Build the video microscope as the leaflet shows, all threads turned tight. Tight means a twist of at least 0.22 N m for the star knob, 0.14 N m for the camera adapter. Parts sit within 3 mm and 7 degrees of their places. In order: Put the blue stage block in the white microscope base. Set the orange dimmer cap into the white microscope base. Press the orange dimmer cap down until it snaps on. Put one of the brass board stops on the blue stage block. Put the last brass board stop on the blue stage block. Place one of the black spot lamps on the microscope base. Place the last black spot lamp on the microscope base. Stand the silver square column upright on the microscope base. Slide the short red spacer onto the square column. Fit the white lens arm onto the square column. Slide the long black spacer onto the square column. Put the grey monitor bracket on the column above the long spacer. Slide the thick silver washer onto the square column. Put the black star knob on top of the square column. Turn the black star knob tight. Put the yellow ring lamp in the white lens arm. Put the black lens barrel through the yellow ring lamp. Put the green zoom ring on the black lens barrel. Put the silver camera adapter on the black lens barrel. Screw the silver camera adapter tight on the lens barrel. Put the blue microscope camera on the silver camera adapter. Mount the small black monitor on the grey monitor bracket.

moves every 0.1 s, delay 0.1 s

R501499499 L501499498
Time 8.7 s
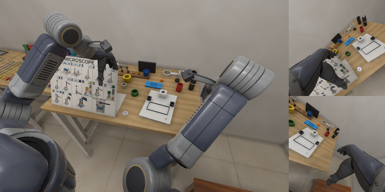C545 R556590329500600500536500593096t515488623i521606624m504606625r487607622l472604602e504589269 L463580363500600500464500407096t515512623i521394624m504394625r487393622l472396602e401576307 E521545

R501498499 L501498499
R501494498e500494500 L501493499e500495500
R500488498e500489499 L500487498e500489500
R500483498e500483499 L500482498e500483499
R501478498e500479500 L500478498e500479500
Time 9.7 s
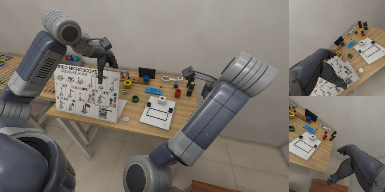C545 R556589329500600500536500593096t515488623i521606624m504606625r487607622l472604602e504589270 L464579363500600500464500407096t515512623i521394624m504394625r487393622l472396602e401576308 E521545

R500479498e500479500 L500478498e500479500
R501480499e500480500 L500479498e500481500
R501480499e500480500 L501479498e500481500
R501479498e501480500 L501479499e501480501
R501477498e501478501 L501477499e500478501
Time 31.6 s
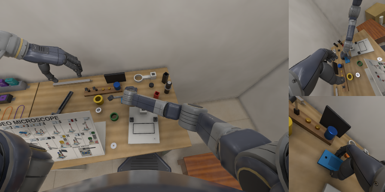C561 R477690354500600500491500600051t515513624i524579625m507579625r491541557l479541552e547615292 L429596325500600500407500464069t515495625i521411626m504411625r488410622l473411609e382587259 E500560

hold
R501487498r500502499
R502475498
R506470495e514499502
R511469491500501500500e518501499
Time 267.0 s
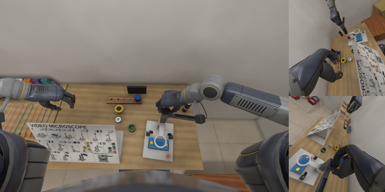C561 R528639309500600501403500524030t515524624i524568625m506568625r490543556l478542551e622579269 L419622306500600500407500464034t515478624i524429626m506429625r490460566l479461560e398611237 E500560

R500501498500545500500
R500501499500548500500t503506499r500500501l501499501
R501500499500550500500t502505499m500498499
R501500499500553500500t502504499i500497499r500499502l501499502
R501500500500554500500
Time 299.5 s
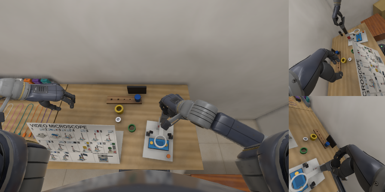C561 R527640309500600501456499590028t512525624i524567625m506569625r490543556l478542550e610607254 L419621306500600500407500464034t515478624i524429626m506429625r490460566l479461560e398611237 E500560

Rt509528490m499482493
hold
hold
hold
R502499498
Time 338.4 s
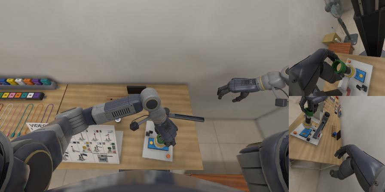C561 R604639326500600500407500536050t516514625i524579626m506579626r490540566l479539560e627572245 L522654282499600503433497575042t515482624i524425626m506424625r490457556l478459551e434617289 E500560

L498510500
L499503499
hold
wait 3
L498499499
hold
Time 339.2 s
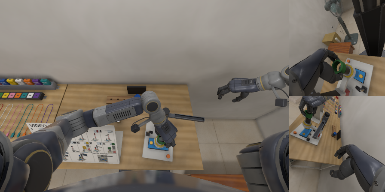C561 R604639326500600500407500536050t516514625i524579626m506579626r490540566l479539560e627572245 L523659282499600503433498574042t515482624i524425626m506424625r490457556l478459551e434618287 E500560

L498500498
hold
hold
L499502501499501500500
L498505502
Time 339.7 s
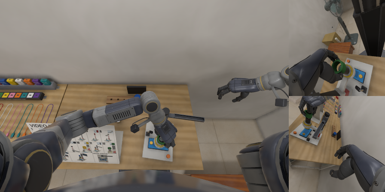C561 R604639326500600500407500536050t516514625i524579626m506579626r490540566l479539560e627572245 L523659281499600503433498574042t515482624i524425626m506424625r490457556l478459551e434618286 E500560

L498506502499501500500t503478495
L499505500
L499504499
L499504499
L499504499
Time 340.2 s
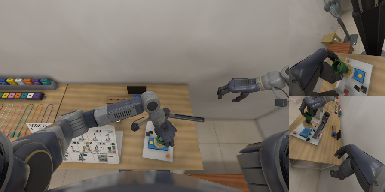C561 R604639326500600500407500536050t516514625i524579626m506579626r490540566l479539560e627572245 L523662282499600501434499575042t515482624i524425626m506424625r490457556l478459551e434618286 E500560

L499503499
L498502499
hold
hold
hold
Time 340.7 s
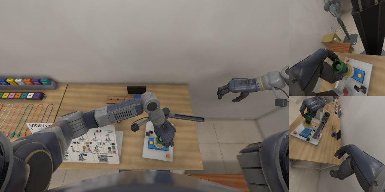C561 R604639326500600500407500536050t516514625i524579626m506579626r490540566l479539560e627572245 L522663283499600501434499575042t515482624i524424626m506424625r490457556l478459551e434619286 E500560

L499507499
L499514499
L499517499e501500499
L499516500
L499512500
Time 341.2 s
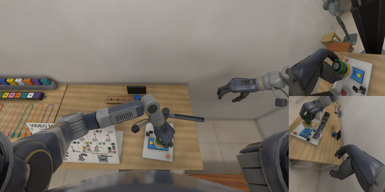C561 R604639326500600500407500536050t516514625i524579626m506579626r490540566l479539560e627572245 L522669283499600501434499575042t515482624i524425626m506424625r490457556l478459551e434620285 E500560

L499508499
L499504499
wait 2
Lt501483497i498510498m500507498
Lt500494499i499503499m500503499
Lt500501500i500499500m500499500
Lt500502500i500498500m500498500
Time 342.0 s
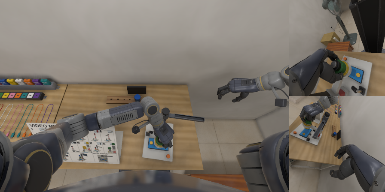C561 R604639326500600500407500536050t516514625i524579626m506579626r490540566l479539560e627572245 L522672283499600501434499575045t515483624i524423625m506423625r490457556l478459551e434620284 E500560

Lt500503500i500497500m500497500
Lt500504500i500496500m500496500
Lt500508500i500492500m500492500r500500503l500501502
Lm500494500r500501504l501502505
Lr500502507l500501504
Lr500501504
Lr500499503l500500502
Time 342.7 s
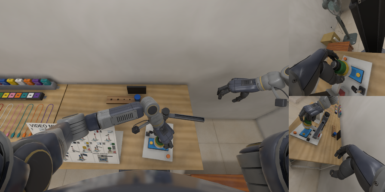C561 R604639326500600500407500536050t516514625i524579626m506579626r490540566l479539560e627572245 L522673283499600501434499575062t515492624i524414626m506415625r490459561l478460555e434620284 E500560

Lr500500502
hold
Lr500500502l501500502
Lr500500502
Lr500501501
Lr500501501l500501501
L499498499
L499487499
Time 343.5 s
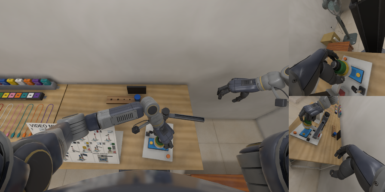C561 R604639326500600500407500536050t516514625i524579626m506579626r490540566l479539560e627572245 L522673283499600501434499575063t515492624i524414626m506415625r490460566l479461559e434620284 E500560

L497474499t500495500i500504500m500504501
L488468502500501500500m500505501
L478469506500502500500t500495500i500505500m500504500
L466475510500504500500t500497500i500501500
L458481512500505500500t500490499i499504499m500504499r500500498l500499498e473493497
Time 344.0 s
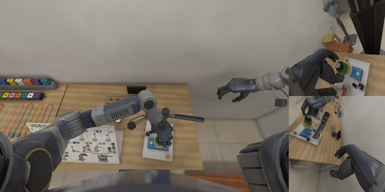C561 R604639326500600500407500536050t516514625i524579626m506579626r490540566l479539560e627572245 L518660284500600501435499576054t515488624i524418626m506419626r490460566l479461560e430618285 E500560

L461490510499504500500t500498500i500502500m500502500r499500500l500499500e475494495
L470497508t500502500i500501500m500499500l500500501
L483500504500502501500i500499500r500500501
L495500500500501501500i500499500
hold
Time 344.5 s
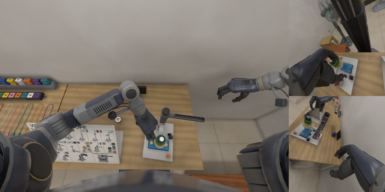C561 R604639326500600500407500536050t516514625i524579626m506579626r490540566l479539560e628572245 L502655290500600501440499580050t515486624i524420625m506420625r490460566l478461560e420616282 E500560

hold
B500501499
B502507492
B505520478
B508534462
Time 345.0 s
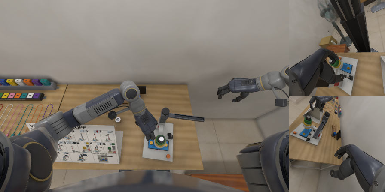C561 R603639326500600500407500536050t516514625i524579626m506579626r490540566l479539560e626572244 L501655289499600501440499580052t515486624i524420625m506419625r490460566l478461560e419616283 E500560

B511545449
B514552440
B516557434
B516558433
B515554437
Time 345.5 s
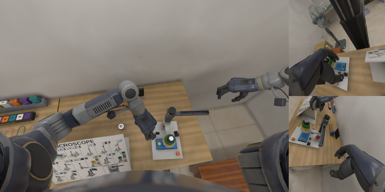C560 R603639326501600500407501536050t516514625i524579626m506579626r490540566l479539560e628572246 L501655290500600501440499580052t515486624i524420625m506419625r490460566l478461560e420616283 E500560

L502500500 B513547444
B510538455
B506526469
B503513485
hold
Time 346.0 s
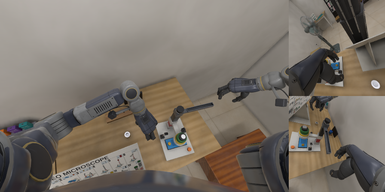C561 R604639325501600500407501537050t516514625i524579626m506579626r490540566l479539560e629572244 L502655289500600501440499580052t515486624i524420625m506419625r490460566l478461560e422616282 E500560

hold
hold
hold
hold
hold
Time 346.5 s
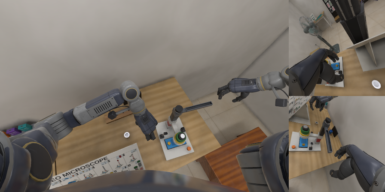C561 R603639326500600500407500536050t516514625i524579626m506579626r490540566l479539560e626572245 L501655289499600501440499580052t515486624i524420625m506419625r490460566l478461560e419616283 E500560

hold
hold
hold
L492505510
L483512523500501500500
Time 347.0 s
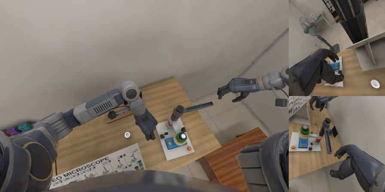C561 R604639326500600500407500536050t516514625i524579626m506579626r490540566l479539560e627572245 L501655289499600501440499580052t515486624i524420625m506419625r490460566l478461560e420616283 E500560

L475519530500502500500
L471526531500502499500
L470533523500502499500
L470538512500502500500
L473541496500502500500e493505485
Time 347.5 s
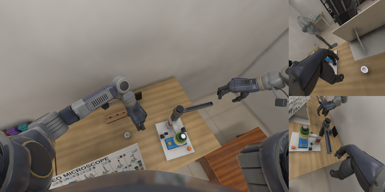C561 R604639326500600500407500536050t516514625i524579626m506579626r490540566l479539560e627572245 L490665303500600500441500581052t515487624i524420625m506419625r490460566l478461560e416614281 E500560

L476543485500502500500e493507479
L478543480e495509477
L480542480500502500500
L487536486
L494528494
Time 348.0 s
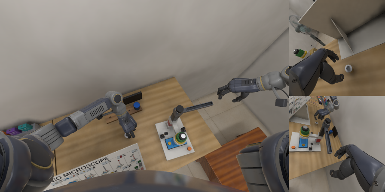C561 R604639326500600500407500536050t516514625i524579626m506579626r490540566l479539560e627572245 L476690298500600500445500583052t515487624i524420625m506419625r490460566l478461560e414618271 E500560

L498516498
hold
hold
hold
L498505499501500500500
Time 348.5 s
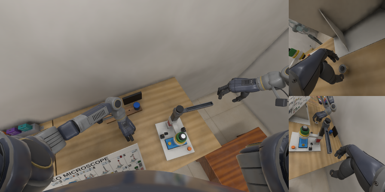C561 R604639326500600500407500536050t516514625i524579626m506579626r490540566l479539560e627572245 L475698296500600499445501584052t515487624i524420625m506419625r490460566l478461560e415620269 E500560

L498512499
L498517499
L499518500501499500500t500495500i500504500m500504500
L499516500i500510500m500510500
L499512499500500500500t500495500i500505500m500506500
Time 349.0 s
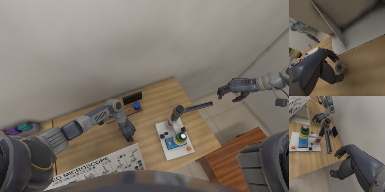C561 R604639326500600500407500536050t516514625i524579626m506579626r490540566l479539560e627572245 L474704296500600500445500584052t515486624i524420625m506419625r490460566l478461560e418621270 E500560

Lt500496500i500505500m500505500
L499501499t500496500i500503500m500503500
hold
Lt499496500i500505500m500504500
Lt499496500i500505500m500504500
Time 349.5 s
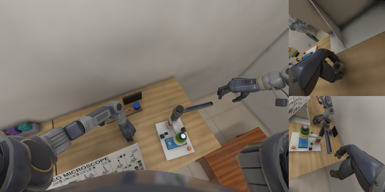C561 R604639326500600500407500536050t516514625i524579626m506579626r490540566l479539560e627572245 L474708296500600500445500583034t516479624i524429625m506429625r490460566l478461560e419621270 E500560

Lt500499500i500505500m500505500
Lt501496499i500502499m500501499l501500499
Lt501486497i499505498m500504498r500500497l501499498
Lt502478494i499508497m500507497l501500497
Lt502478494i499510497m500509497r500500497l501500497
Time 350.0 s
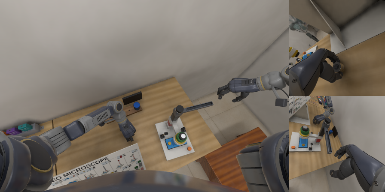C561 R604639326500600500407500536050t516514625i524579626m506579626r490540566l479539560e627572245 L474708296500600500445500583030t515477624i524432625m506432625r490460565l479461559e419621270 E500560

Li499511498m499510497r500500497
Lr500500497l500500498
Lr500500497l500500498
Li498511497r500500497l500500498
hold
